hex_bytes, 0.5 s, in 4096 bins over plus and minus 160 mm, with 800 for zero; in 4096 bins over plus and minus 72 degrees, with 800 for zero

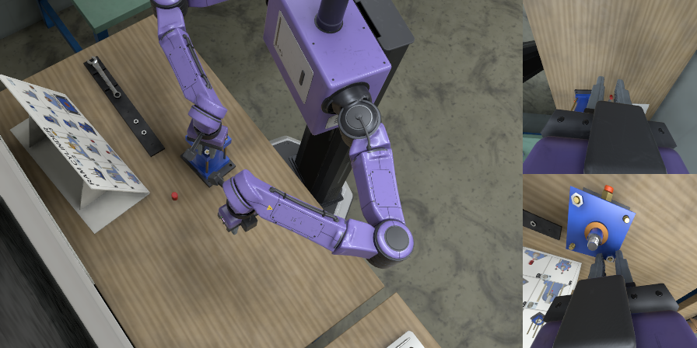R -13 1512 743, 0 100 0, 96 0 -29, 22. L 70 1427 505, 0 100 0, -83 0 -55, 22. Base. Camera 1688, 8 91 41, 100 -9 0

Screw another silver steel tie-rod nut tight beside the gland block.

7FA8028038007FF997FFD800800800800800800C3E800800800
